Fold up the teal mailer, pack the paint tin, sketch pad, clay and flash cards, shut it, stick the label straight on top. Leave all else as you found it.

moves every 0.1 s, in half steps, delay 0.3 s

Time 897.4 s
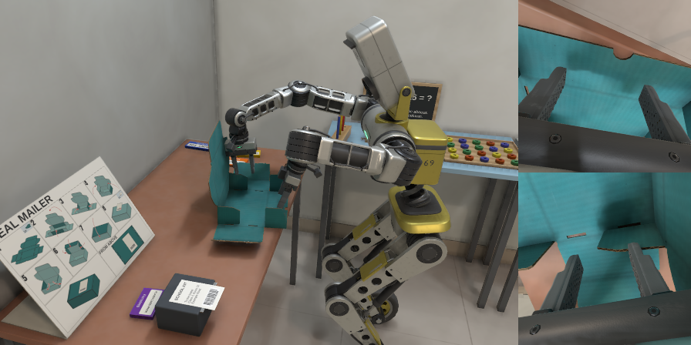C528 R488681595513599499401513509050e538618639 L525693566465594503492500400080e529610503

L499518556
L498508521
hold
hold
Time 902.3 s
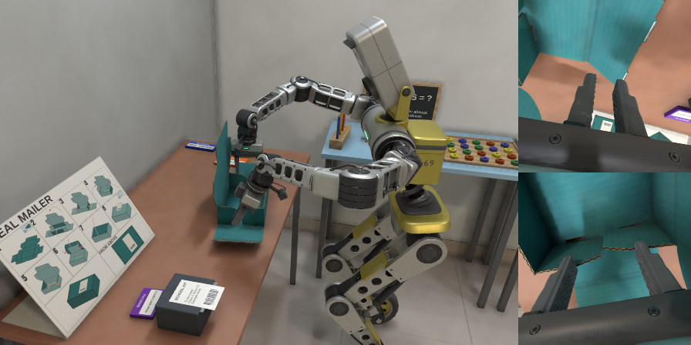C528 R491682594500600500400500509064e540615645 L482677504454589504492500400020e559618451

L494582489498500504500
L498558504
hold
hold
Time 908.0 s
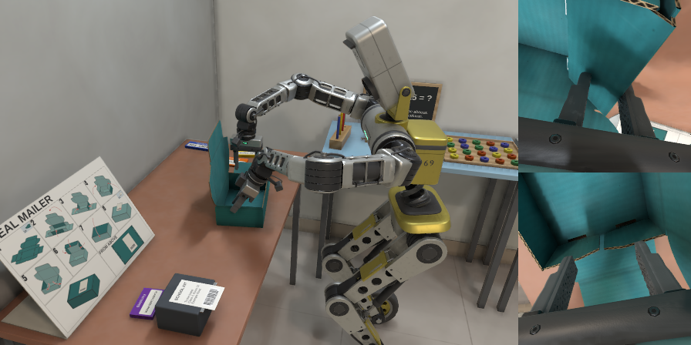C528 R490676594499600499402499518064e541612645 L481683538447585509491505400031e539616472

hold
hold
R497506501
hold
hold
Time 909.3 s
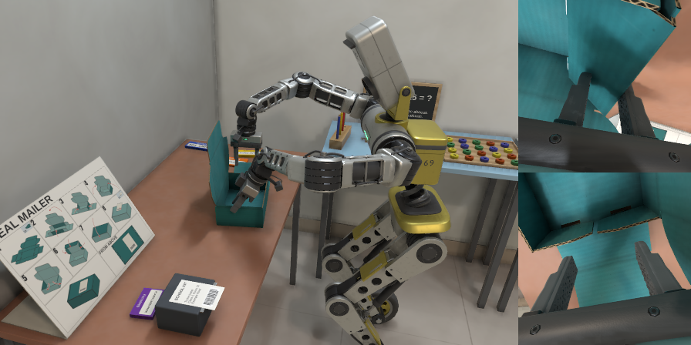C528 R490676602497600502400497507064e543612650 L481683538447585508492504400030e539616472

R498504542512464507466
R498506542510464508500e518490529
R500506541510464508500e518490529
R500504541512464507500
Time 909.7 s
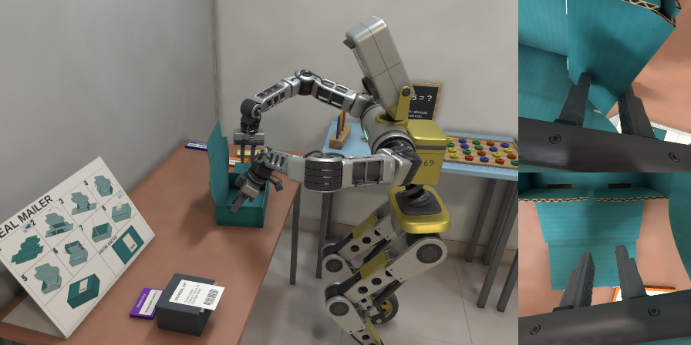C528 R490676611490599508402492480020e546611656 L481683538447585508492504400030e539616472

R498504540512464507500
R498506542510464508500
R498506542510464508500
R498504542510464506500
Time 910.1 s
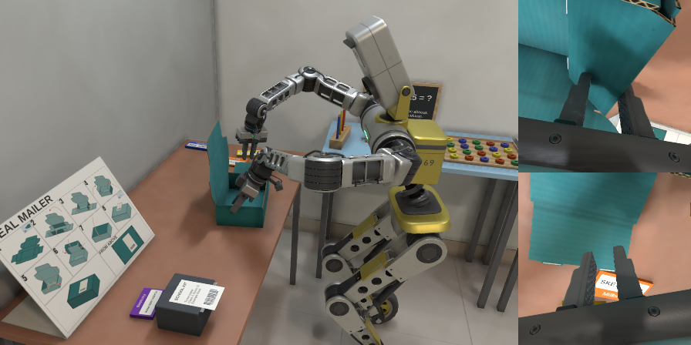C528 R490677620481597512412489454020e550610663 L481683538447585508492504400030e539616472

R498504540512464507500
R498504542511466509500
R498506542510466508500
R498512540510464506500
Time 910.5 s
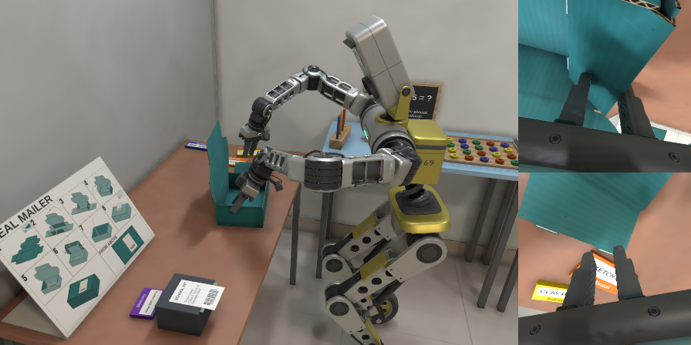C528 R490678628472595514429489431020e556611670 L481683538447585508492504400030e539616472

R498518536510464506500
R499528528510464508500
R499536519511464509500
R499542508511464509500
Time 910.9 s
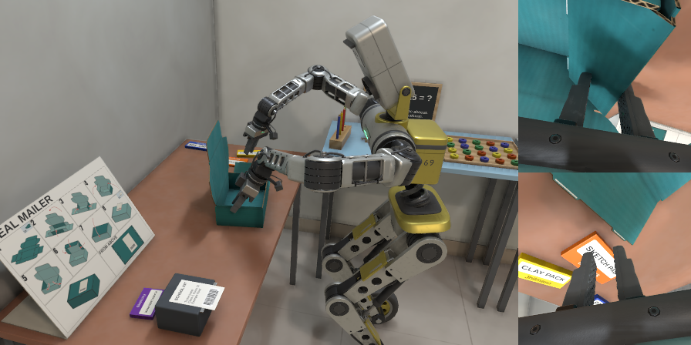C528 R490680637463592512450491414020e562613678 L481683538448585508492504400030e539616472

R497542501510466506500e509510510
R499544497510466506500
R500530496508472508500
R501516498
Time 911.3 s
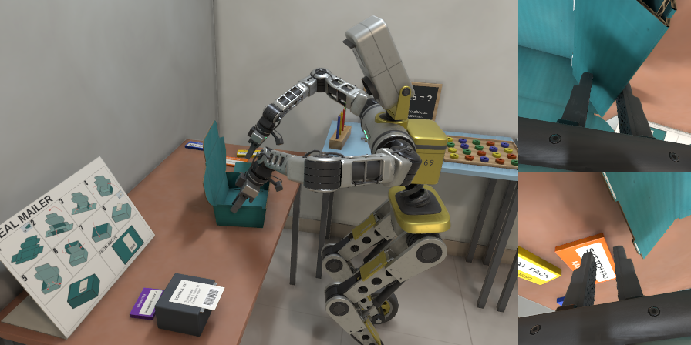C528 R490688640455589508475496403020e566617681 L481684539448585507492503400027e539616473

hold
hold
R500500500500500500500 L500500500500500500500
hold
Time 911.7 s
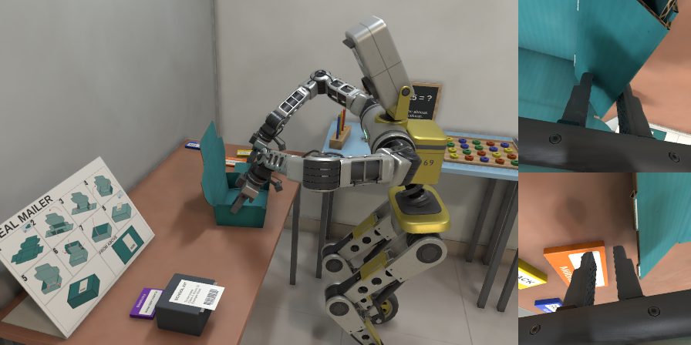C528 R490692639451587505487499401020e566618682 L481684539448585507492503400027e539616473

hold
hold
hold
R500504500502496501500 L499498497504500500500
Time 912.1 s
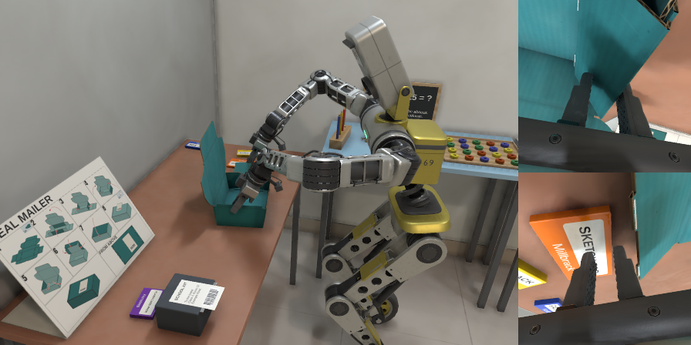C528 R490692639451587505487499401020e566618682 L481684539448585507492503400027e539616473

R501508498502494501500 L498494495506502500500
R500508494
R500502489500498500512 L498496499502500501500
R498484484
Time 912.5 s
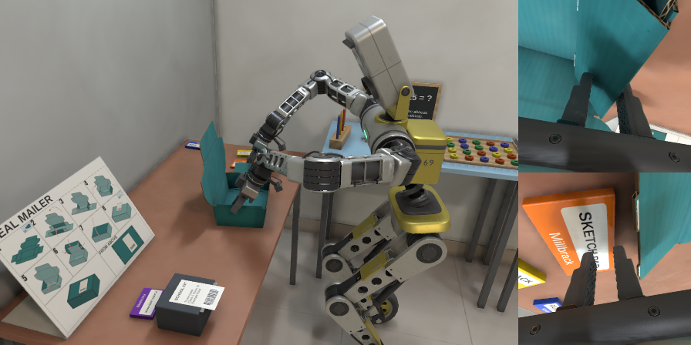C528 R490693639450587505490500401020e566619682 L481684538448585509491506401027e540617471

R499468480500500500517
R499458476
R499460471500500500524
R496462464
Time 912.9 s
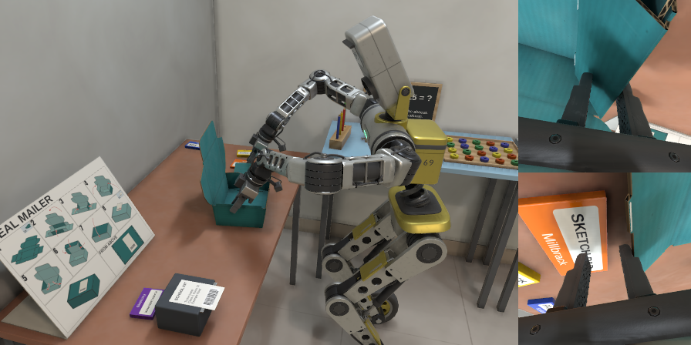C528 R490689636450587505490500400048e565617681 L480683538448585510491507401027e540617471

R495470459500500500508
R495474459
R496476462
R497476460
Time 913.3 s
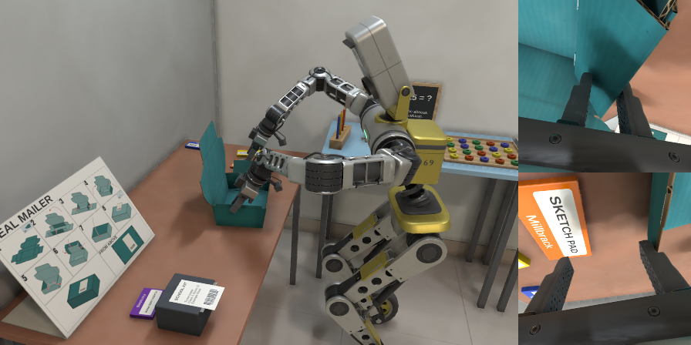C528 R489682628450587505490500400080e562614678 L480683538448585510492506401027e540617471

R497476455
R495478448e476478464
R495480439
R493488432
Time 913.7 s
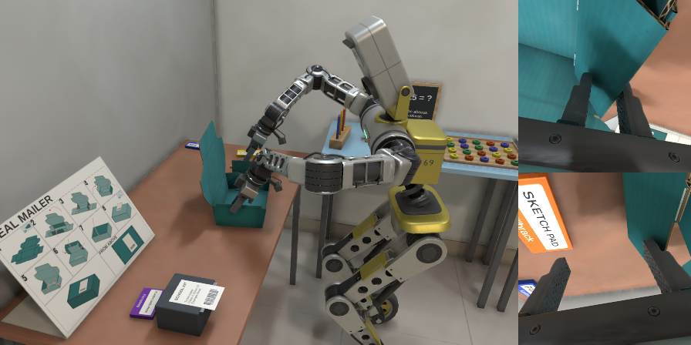C528 R488676620450587505490500400080e558611673 L480683538448585510491506401027e540617471

R494498430
R495508438
R495516444 L500500500
R497526455
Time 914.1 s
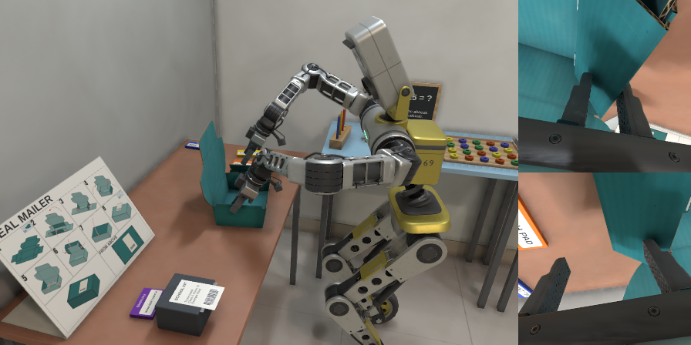C528 R487674606450587505490500400080e551607663 L480683538448585510491506401027e540617471

R497530464500498500483
R498532469
R498532469501500498487
R498534478
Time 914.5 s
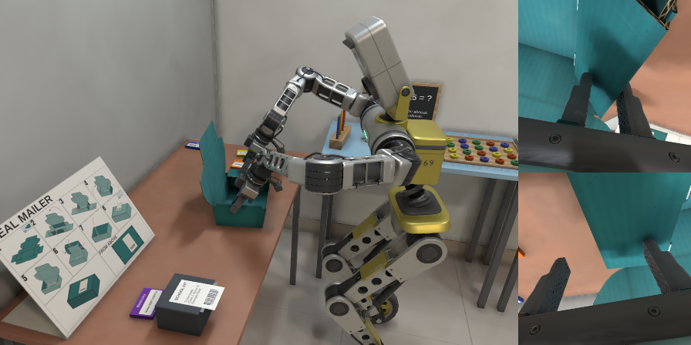C528 R486678596450586505490500400064e546609655 L480683538448585510491507401027e540617471

R499542493501500498487
R501546507
R503558519504500495483
R503568523
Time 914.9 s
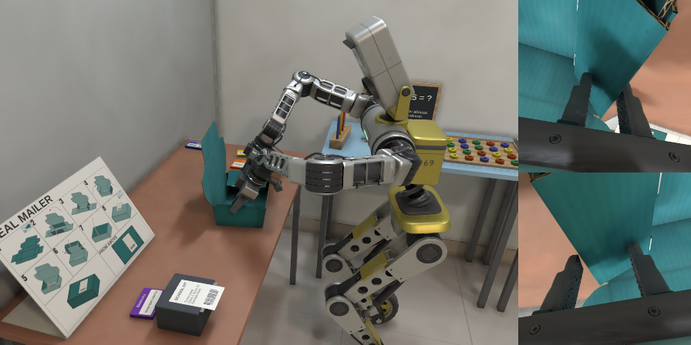C528 R485681590449586503491498400041e543612650 L480683538448585510491507401027e540617471

R504576528506500492478
R504582532
R495506502501500498500 L495506502
R493506501501500498500
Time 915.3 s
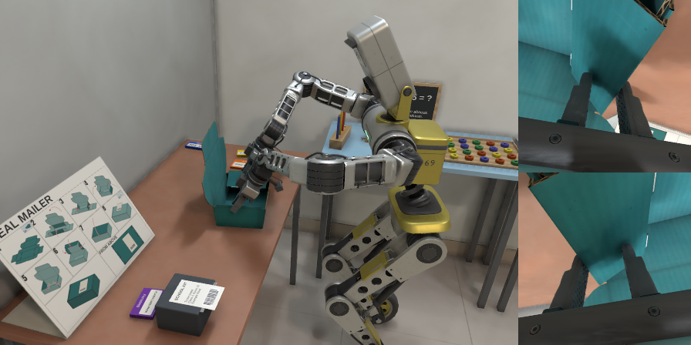C528 R485682590446584502491496400037e543613651 L481683538447584510491507401027e540617471

R494506500501500498510
hold
R500508500505500498494
hold
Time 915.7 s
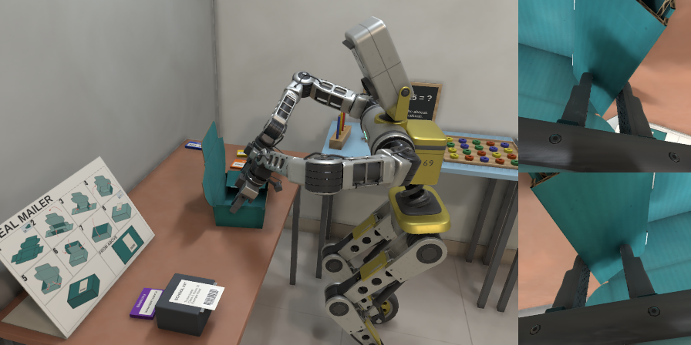C528 R485681590446584499491493401043e544613653 L480683538448585510492506401027e540617471

hold
R500482506503500499511
R501462507503502499500
R500462504497514497500
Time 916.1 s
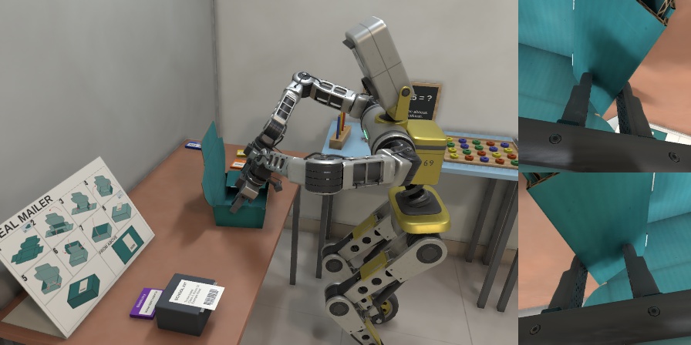C528 R485682590446584500491495401039e543613652 L480683538448585510491506401027e540617471

R501478503493526491500
R501488503492534488500
R503490503491534490500
R503490503491534490500
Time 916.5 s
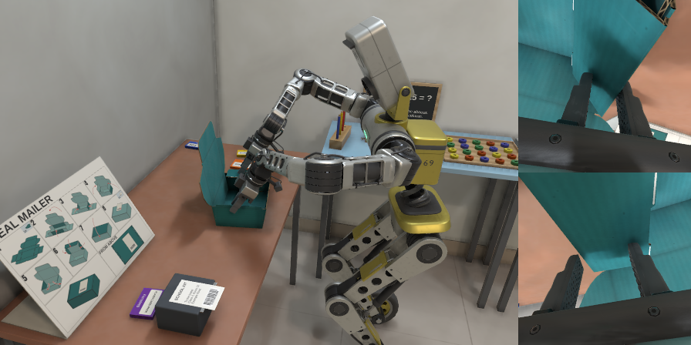C528 R485675591450586504481493402050e544610651 L480683538448585510491507401027e540617471

R500488504491534490500
R501488503491534490500
R504490502491534490500
R504490502491534490500
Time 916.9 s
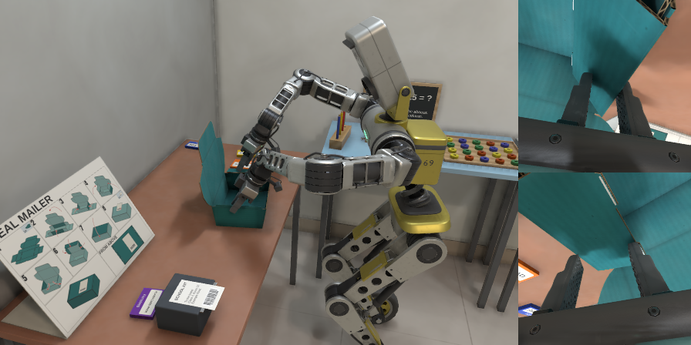C528 R485673592458590510456489411050e543609648 L480683538448585510491507401027e540617471

R501490503491534490500
R503490503491532490500
R503490503491532490500
R504490502489534489500
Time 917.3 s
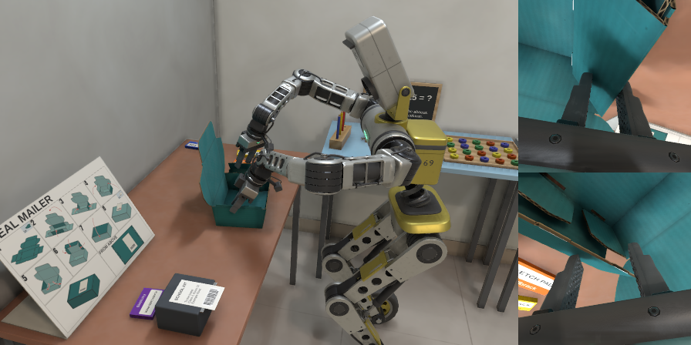C528 R486670592468594513434488426050e542609645 L480683538448585510491507401027e540617471

R504490502490534487534
R504490502492534488500
R504490502491534490500e499494491
R506492500491534490500
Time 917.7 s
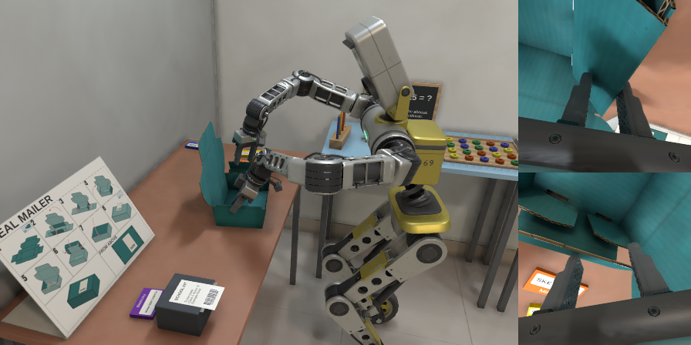C528 R487668593479597512417489445060e541609644 L480683538448585510491507401027e540617471

R506490500491532490500
R506492500491532490500
R506492500491534490500
R508492501491534490500
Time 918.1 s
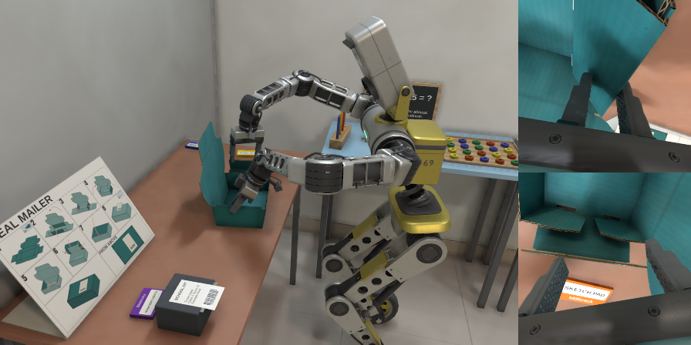C528 R488666593490599510405494468084e541609642 L480683538448585510491507401027e540617471

R507492499491534490500
R507492499491534490500
R507494499491530490500
R504496500494518493500
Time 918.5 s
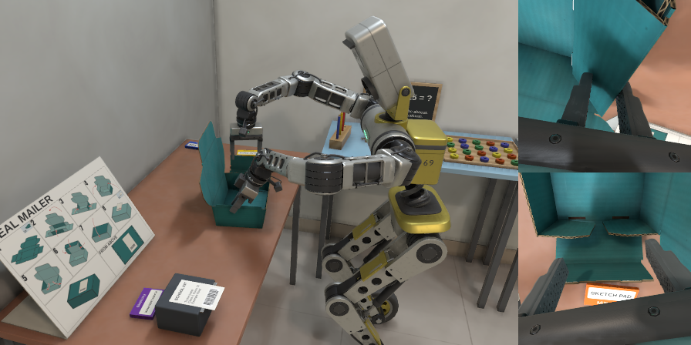C528 R490664593499600504400499493084e541609642 L480683538448585510491507401027e540617471

R502498501
R500500500500502500500
hold
hold
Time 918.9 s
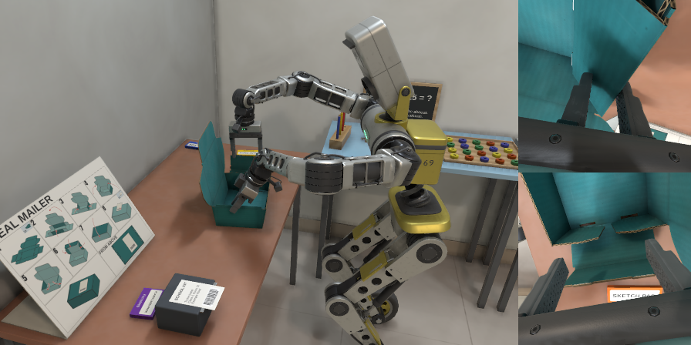C528 R491663593505600500400505508084e541610642 L480683538448585510491507401027e540617471

hold
hold
R502498501
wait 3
R501530503500500500504
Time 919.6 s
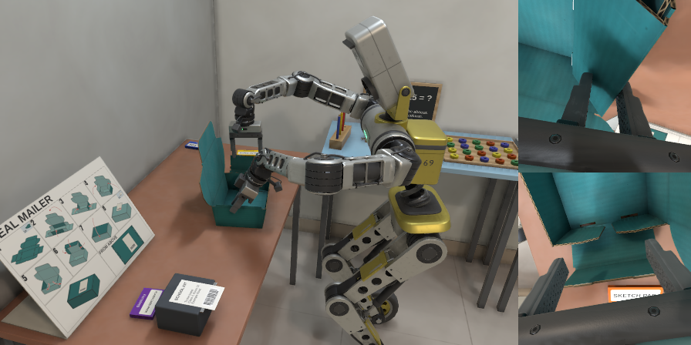C528 R491663593504600500400504508084e541610643 L480683538448585510491507401027e540617471

R500562504
R500576506
R500572506
R501560503
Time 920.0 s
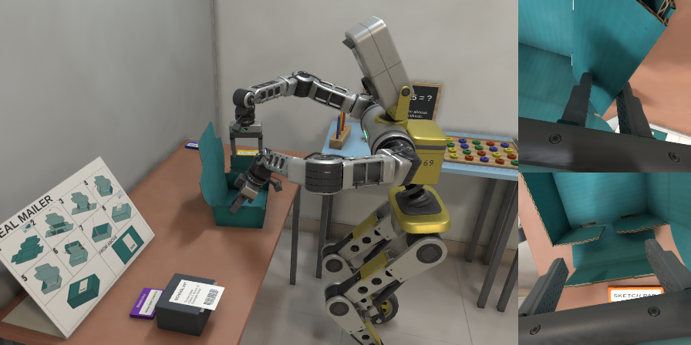C528 R491667593504600500400504508088e540612644 L480683538448585510491507401027e540617471

R500542500
R500524500
R501524503501500498489
R500526504
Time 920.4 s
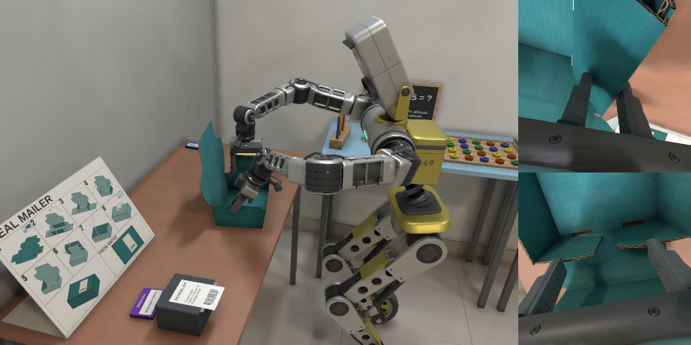C528 R491680594504600499400504508088e540618645 L480683538448585510491507401027e540617471

R501530503500498494484
R499532502
R502532501
hold
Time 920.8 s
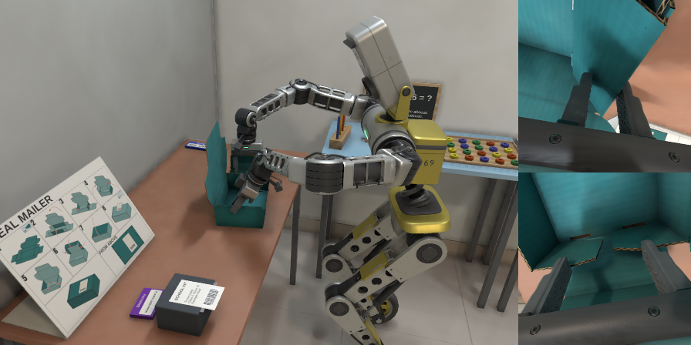C528 R491681594502600499400502508066e540618645 L481683538448585510491507401027e540617471

R502532501500500496500
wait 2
R499534502500500496492
R497534501
hold
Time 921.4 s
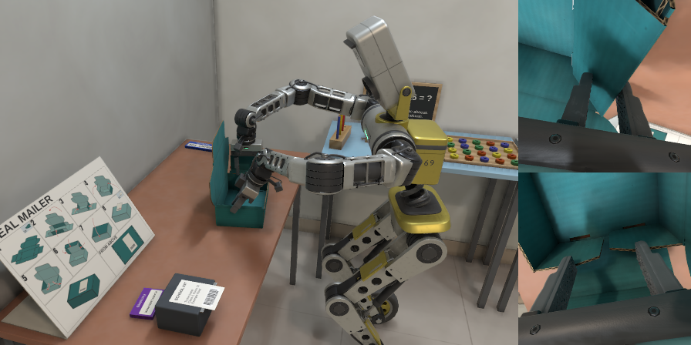C528 R491682594502600499400503508065e540619645 L481683538448585510491507401027e540617471

L497504501498500499496
L498516499493502497500
L498528499487502495500
L498530499
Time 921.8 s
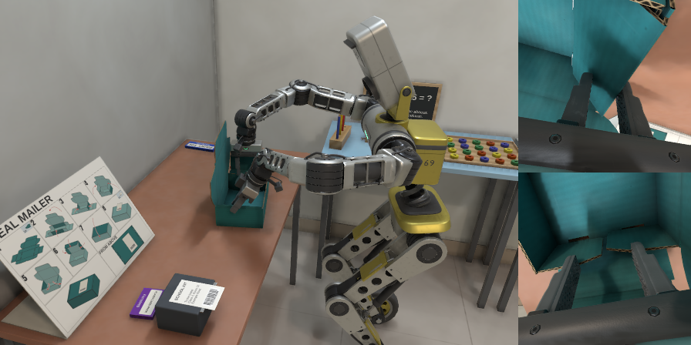C528 R491682593502600499400502509056e540619645 L481683538448585509492506401024e540617471

hold
hold
hold
hold
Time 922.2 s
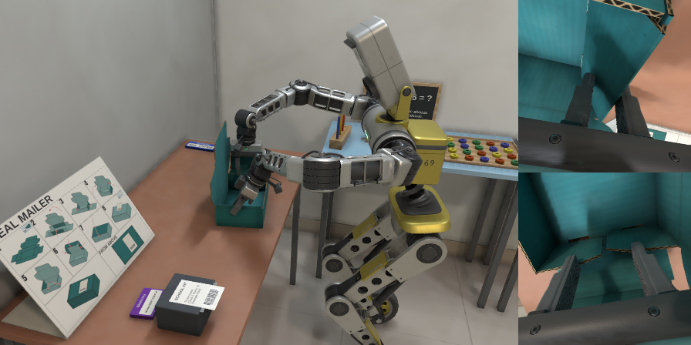C528 R491682593502600499400502509056e539619645 L480686538449586505491501400023e538617473

hold
L498526499
L497540497499500497490
L499540493500500496490
L499540491500500496490
L498546488
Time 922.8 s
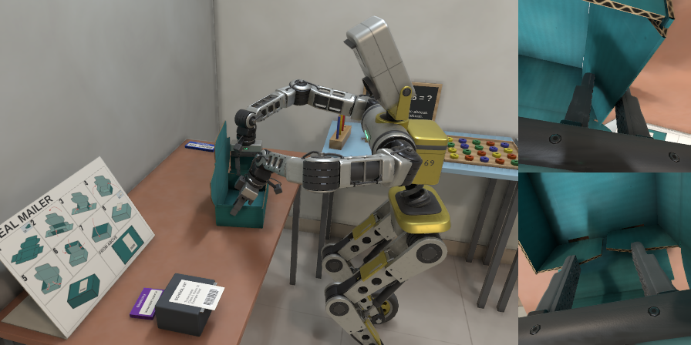C528 R491682593502600499400502509056e539619645 L480687538448585505491501400023e538618473

L498550488498500495500
L498554488
L499556487
L499558487497498492490
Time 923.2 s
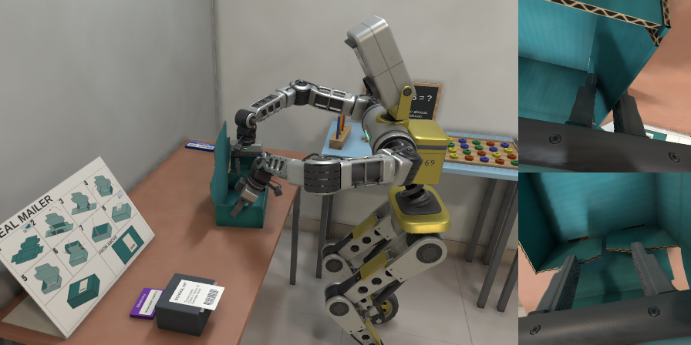C528 R491682593501600498400502509056e539619645 L480688537447585506490501400018e538619472

L497560486
L499560487497498490494
L499562487
L499570487496498490495
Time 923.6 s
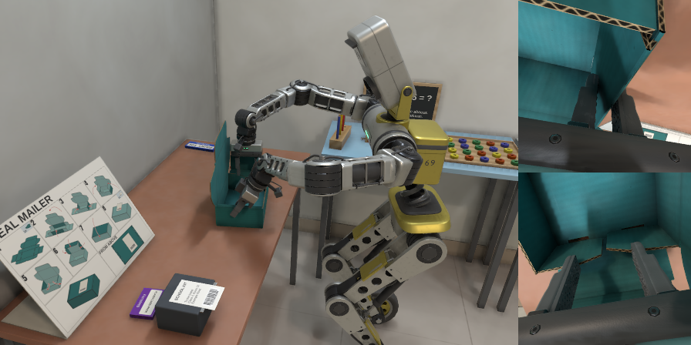C528 R491682593501600498400502509056e539619645 L480688537446584507490501401015e539619472

L499580487e488522513
L499590487
R492508499501500498500 L492510499501500498500
hold
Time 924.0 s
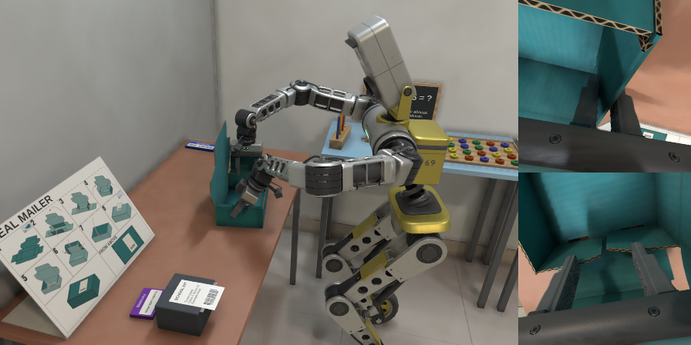C528 R491682593501600498400501509056e539619645 L480688537446584507490502401013e539619472

hold
hold
hold
hold
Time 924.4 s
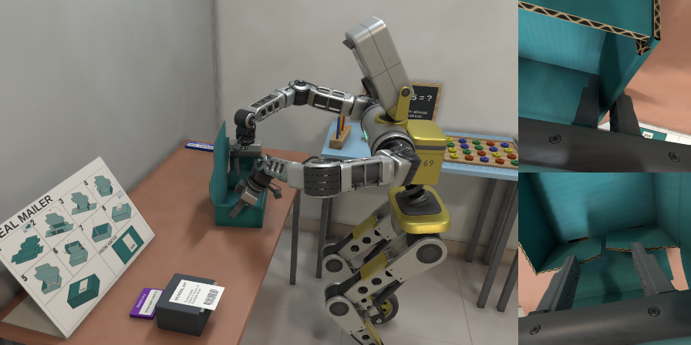C528 R490682593501600499400501509056e539619645 L479689537446584507490502401012e539620471

hold
hold
hold
L499506502501500498496
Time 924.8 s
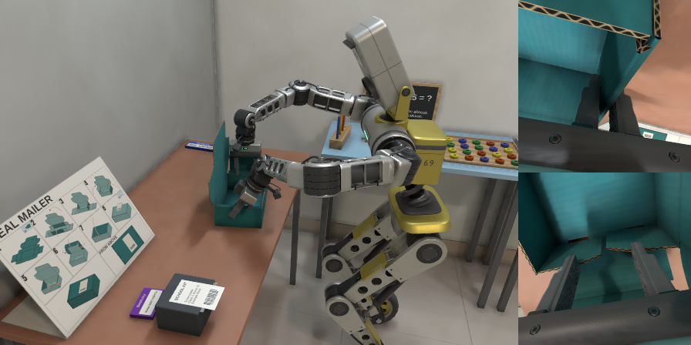C528 R490682593501600498400501509057e539619645 L479689537446584507490502401011e539619471

L501506503501500498509
hold
hold
R501520503 L504506502499500493507
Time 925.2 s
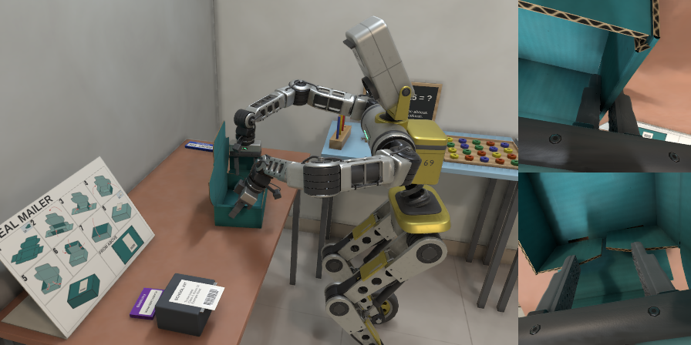C528 R490682593501600499400501509057e539619645 L479689536446584507490502400010e539619472

R503528503 L506510500496498488500
R502530505 L503530497
L501552498
L499546497
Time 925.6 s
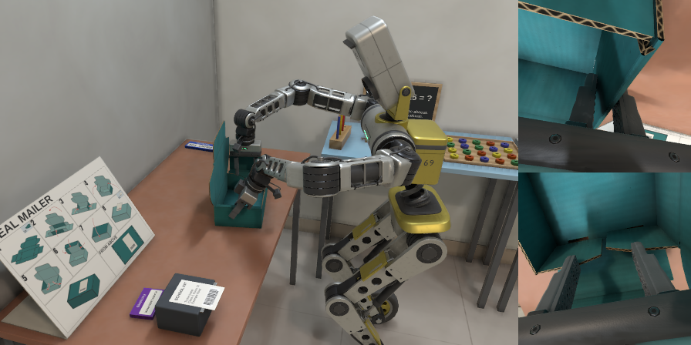C528 R490682593501600498400501509056e539619645 L480689537449586506490501400018e538619473

R503530503
L499512493
L499508491499498497491
L499506491
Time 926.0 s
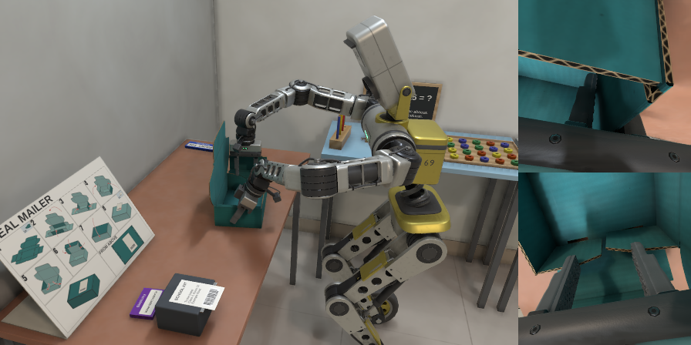C528 R490682593500600498400500509056e539619645 L480694537450586505491501400019e537622474

L500504496
hold
L500502496498500499497
hold
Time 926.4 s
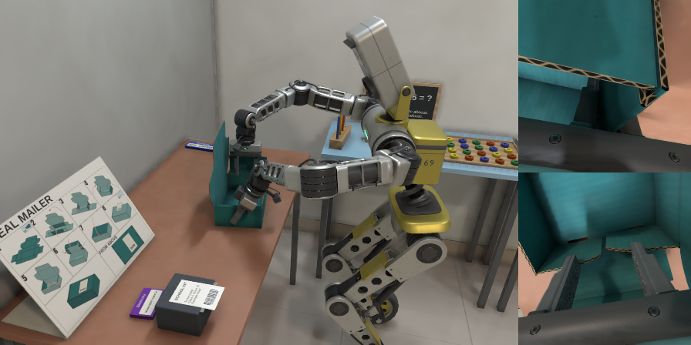C528 R490682593500600498400501509056e540619645 L480695536451587505491501400012e537622473

L500502496498500499496
L500502496500498500508
L499502497
Le498494504
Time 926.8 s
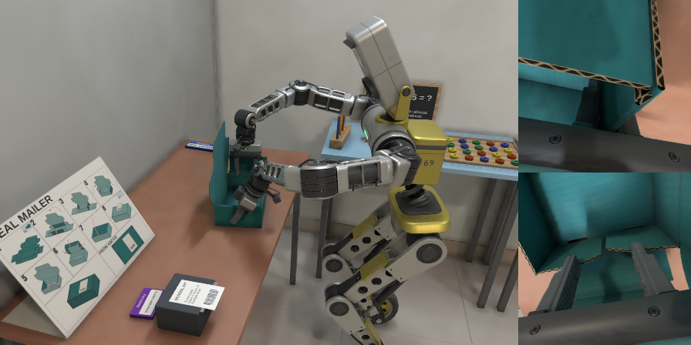C528 R490682593500600498400501509056e540619645 L480695536451587505491500400009e537622473

hold
hold
R497502501500500500500 L498502499500500500500
hold
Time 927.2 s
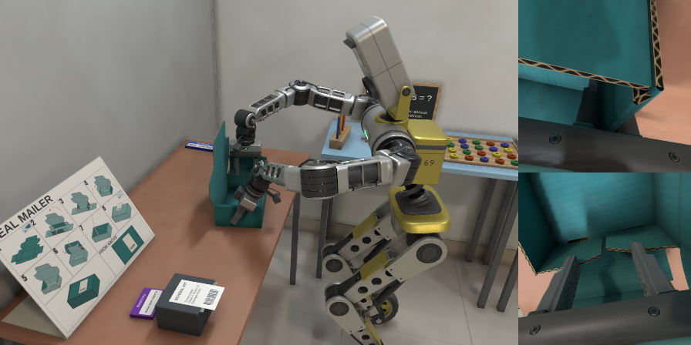C528 R490682593500600498400501509056e539619645 L480695536451587505491501400010e537621473

hold
hold
hold
R502514501501500498500 L498500499
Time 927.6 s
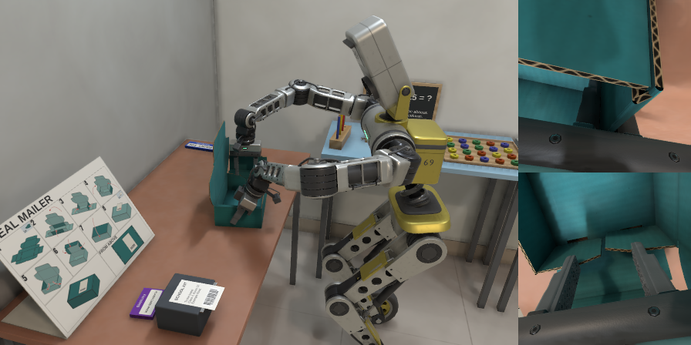C528 R489682593500600498400500508057e540619645 L480695536451587505491501400010e537621473

R504524500502500496500 L497498497499498502500
hold
R504524500
hold
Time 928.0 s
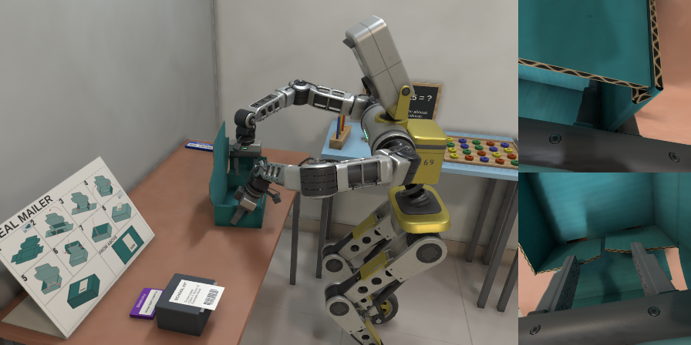C528 R489682593500600498400500508057e539619645 L480695536451587505491500400010e537621473

hold
L497512497
L497526497
L498536495
L498544495
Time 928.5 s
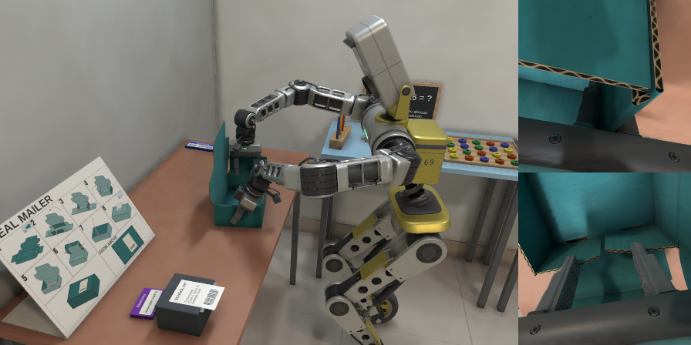C528 R489682593500600498400500509057e539619645 L480695536450587505491500400009e537621473

L498550495
L499554493
hold
L499552493
